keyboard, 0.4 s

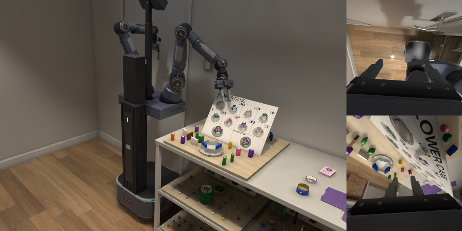R 351 496 1596, 17 87 -47, 96 -3 28, 33. L -159 376 2310, 0 100 0, 74 0 -67, 110. Base. Camera 776, 1 36 93, 100 -4 0

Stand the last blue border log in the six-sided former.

R> d102 r39 w20 i2 e2 l1
